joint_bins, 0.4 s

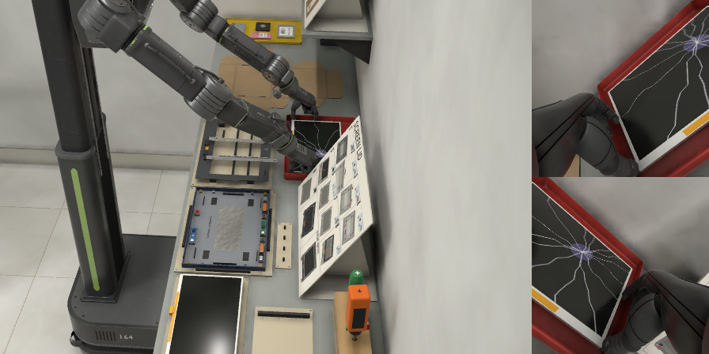R joints 53 11 -108 51 16 -35 97, 564 -66 15, 3 4 -100, 100 0 3, 40, tips 10 5 105, 11 77 106, 5 37 61, -8 34 54, -18 33 49. L joints 25 23 -46 59 13 -32 41, 562 207 15, 2 -4 -100, -100 -1 -2, 38, tips 10 -5 104, 11 -73 105, 5 -37 61, -8 -34 54, -18 -33 49. Torso joints 925. Base. Camera 513 -1693 1340, -3 77 -64, 100 5 2

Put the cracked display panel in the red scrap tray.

128 108 122 108 140 103 106 125 128 128 128 128 128 128 128 128 128 128 128 128 128 128 128 128 116 129 124 83 106 141 116 128 128 128 128 128 128 128 128 128 128 128 128 128 128 128 128 128 128 128
